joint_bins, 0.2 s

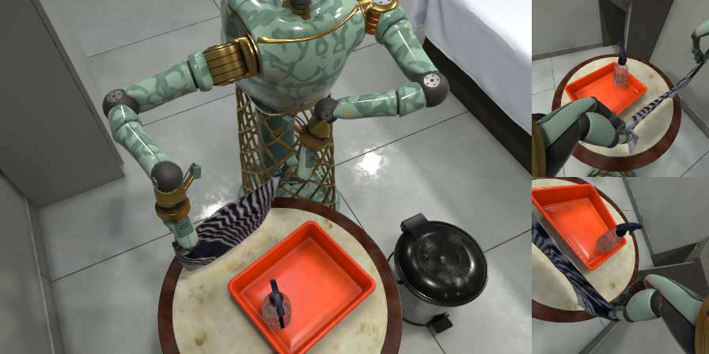R joints 131 101 48 113 -110 -78 0, 302 -411 741, -32 -30 -90, 91 15 -38, 0, tips 13 36 105, 18 44 106, 3 40 106. L joints 83 3 75 118 -129 -60 142, 236 -141 727, -44 -56 -70, -87 8 49, 0, tips 15 -35 105, 17 -45 106, 4 -37 105. Torso joints 528. Camera 768 -386 1607, -52 20 -83, 42 91 -4

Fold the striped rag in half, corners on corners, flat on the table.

124 129 122 121 128 136 123 2 128 128 128 128 128 128 128 128 128 123 122 125 126 119 128 133 0 128 128 128 128 128 128 128 128 128 128
